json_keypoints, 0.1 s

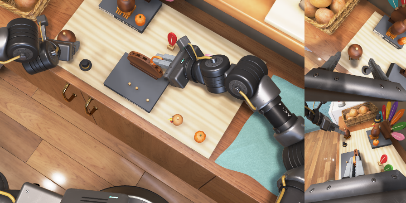R 563 76 180, 16 77 -62, 98 -20 1, 5. L 540 378 100, 56 13 -82, 22 -97 0, 84. Camera 137 -52 1278, 27 9 -96, 35 -93 1
{"right": {"points": [543.6, -16.7, 254.1, 551.1, 78.3, 180.1, 575.6, 73.2, 180.2]}, "left": {"points": [472.6, 362.3, 198.7, 551.3, 327.0, 100.3, 527.9, 428.5, 100.4]}}

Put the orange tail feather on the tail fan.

{"right": {"points": [543.7, -16.5, 254.0, 553.6, 78.0, 180.0, 573.4, 73.8, 180.1]}, "left": {"points": [474.3, 362.4, 196.5, 553.0, 327.2, 98.2, 529.6, 428.6, 98.2]}}
